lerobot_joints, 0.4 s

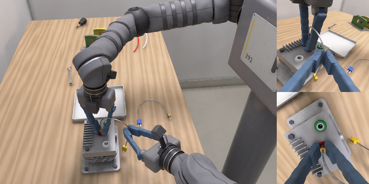R joints 79 17 -78 80 -143 120 139, 582 -43 92, 0 0 -100, -88 48 0, 9. L joints 74 55 -103 121 134 9 111, 503 19 126, 43 -87 -24, -90 -44 -1, 0. Camera 610 531 731, -19 -73 -65, -97 26 0
{"right_j1.pos": 79.4, "right_j2.pos": 16.7, "right_j3.pos": -77.6, "right_j4.pos": 79.6, "right_j5.pos": -142.9, "right_j6.pos": 120.2, "right_j7.pos": 138.8, "right_grip.pos": 8, "left_j1.pos": 74.2, "left_j2.pos": 54.8, "left_j3.pos": -103.1, "left_j4.pos": 121.2, "left_j5.pos": 134.0, "left_j6.pos": 8.5, "left_j7.pos": 111.2, "left_grip.pos": 0}

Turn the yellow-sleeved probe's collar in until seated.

{"right_j1.pos": 79.9, "right_j2.pos": 16.8, "right_j3.pos": -78.5, "right_j4.pos": 79.7, "right_j5.pos": -141.7, "right_j6.pos": 119.1, "right_j7.pos": 133.5, "right_grip.pos": 20, "left_j1.pos": 74.2, "left_j2.pos": 54.9, "left_j3.pos": -103.0, "left_j4.pos": 121.2, "left_j5.pos": 133.9, "left_j6.pos": 8.5, "left_j7.pos": 111.2, "left_grip.pos": 0}
